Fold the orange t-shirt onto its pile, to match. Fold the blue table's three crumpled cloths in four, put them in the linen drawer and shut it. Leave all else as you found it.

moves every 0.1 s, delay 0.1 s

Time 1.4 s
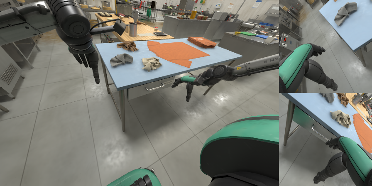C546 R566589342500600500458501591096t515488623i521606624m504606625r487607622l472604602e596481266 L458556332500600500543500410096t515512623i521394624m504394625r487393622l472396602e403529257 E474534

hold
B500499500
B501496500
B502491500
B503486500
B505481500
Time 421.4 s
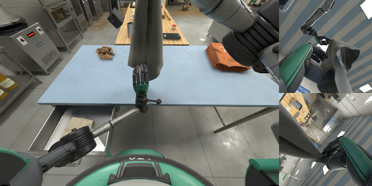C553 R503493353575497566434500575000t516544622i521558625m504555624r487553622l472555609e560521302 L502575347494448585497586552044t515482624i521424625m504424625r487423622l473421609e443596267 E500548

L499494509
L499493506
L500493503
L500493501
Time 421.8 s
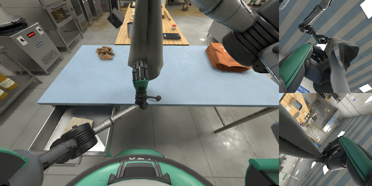C553 R503493353575497566434500575000t516544622i521558625m504555624r487553622l472555609e560521302 L502572350494448585497586552044t515482624i521424625m504424625r487423622l473421609e443595269 E500548

L500493501
L499493500
L500493500
L500494500
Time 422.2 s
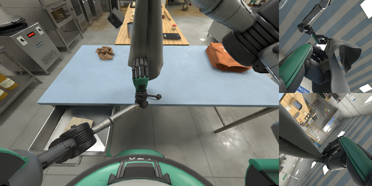C553 R503493353575497566434500575000t516544622i521558625m504555624r487553622l472555609e560521302 L502569350494448585497586552044t515482624i521424625m504424625r487423622l473421609e442594269 E500548

L500495500
L500496499
hold
L500499500
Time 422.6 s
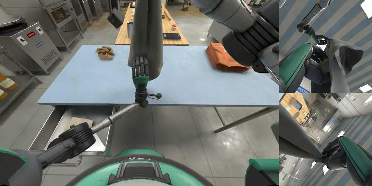C553 R503493353575497566434500575000t516544622i521558625m504555624r487553622l472555609e560521302 L502568351494448585497586552044t515482624i521424625m504424625r487423622l473421609e441594269 E500548

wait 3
Lt500498500i500501500r500503500l500503500
Lt501493500i500503500m500501500r500505500l500505500
L500501500t500496500i500505500m500504500
Lt500497500i500502500m500501500r500504500l500504500
L500501500t500492499i500504500m500503500r500504500l500504500
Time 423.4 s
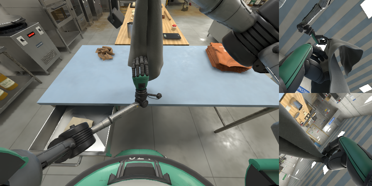C553 R503493353575497566434500575000t516544622i521558625m504555624r487553622l472555609e560521302 L502568351494448585497586552036t515478624i521427625m504426625r487428622l473426609e441594269 E500548

L500501499t500496500i500504500m500504500r500504500l500504500
L500501499t500497500i500505500r500503500l500503500
L500501500t500498500i500505500m500505500r500504500l500504500
L500501500t500497500i500505500m500505500
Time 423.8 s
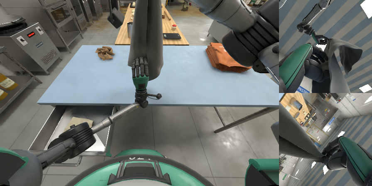C553 R503493353575497566434500575000t516544622i521558625m504555624r487553622l472555609e560521302 L502568350494448585497586552027t515473624i521432625m504430625r487432622l473430609e441594269 E500548

L500501500i500505500m500505500r500505500l500505500
L500501500t500497500i500504500m500505500
L500501500t500497500i500505500m500505500r500505500l500505500
Lm500505500
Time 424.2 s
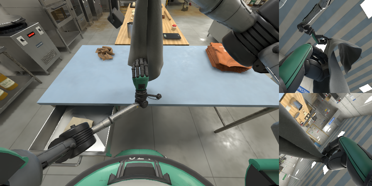C553 R503493353575497566434500575000t516544622i521558625m504555624r487553622l472555609e560521302 L502569351494448585497586552019t515470624i521437625m504436625r487437622l473435609e442594269 E500548

L500501500t500497500i500505500m500505500r500504500l500505500
L500501500t500497500m500504500r500503500
L500501500t500497500i500505500m500505500r500505500l500505500
L500501500t500497500i500505500m500505500r500505500l500505500
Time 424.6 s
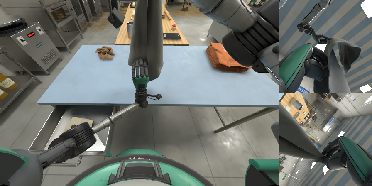C553 R503493353575497566434500575000t516544622i521558625m504555624r487553622l472555609e560521302 L502570351494448585497586552009t515466624i521443625m504443625r487442622l473441609e442594269 E500548

L500501500t499496500i500506500m500505500r500505500l500505500
Li500506499m500505500r500505500l500505500
Lt500496501i500506499m500505500r500505500l500505500
Lt500495500m500505499r500505500l500505500
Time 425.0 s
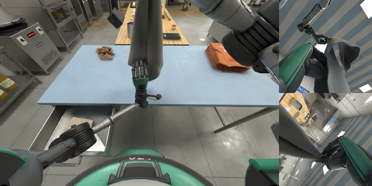C553 R503493353575497566434500575000t516544622i521558625m504555624r487553622l472555609e560521302 L502570351494448585497586552000t515463624i521449626m504448626r487449622l473447609e442594269 E500548

Lt500493500m500505500
Lt500491499
Lt501490497i500506498m500502498
Lt502482493i499510496m500505496
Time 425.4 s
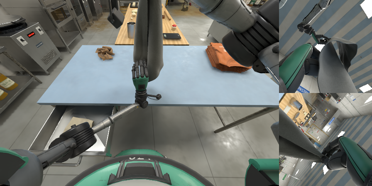C553 R503493353575497566434500575000t516544622i521558625m504555624r487553622l472555609e560521302 L502570351494448585497586552000t515462626i521449626m504451627r487453622l473451609e442594269 E500548

Lt502477491i498514495m500507496
hold
hold
hold
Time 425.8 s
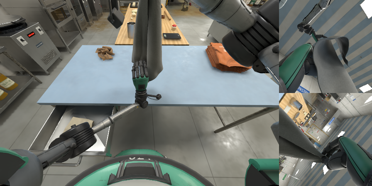C553 R503493353575497566434500575000t516544622i521558625m504555624r487553622l472555609e560521302 L502570351494448585497586552000t514460625i520449626m503451626r487453622l473451609e442594269 E500548

hold
hold
hold
hold
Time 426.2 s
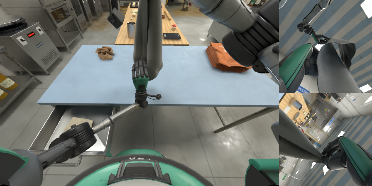C553 R503493353575497566434500575000t516544622i521558625m504555624r487553622l472555609e560521302 L502570351494448585497586552000t514460625i520448626m503451626r487453622l473451609e442594269 E500548

hold
hold
hold
hold
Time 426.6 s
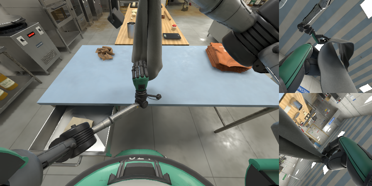C553 R503493353575497566434500575000t516544622i521558625m504555624r487553622l472555609e560521302 L502570351494448585497586552000t514460625i520448626m503451626r487453622l473451609e442594269 E500548

hold
hold
hold
hold
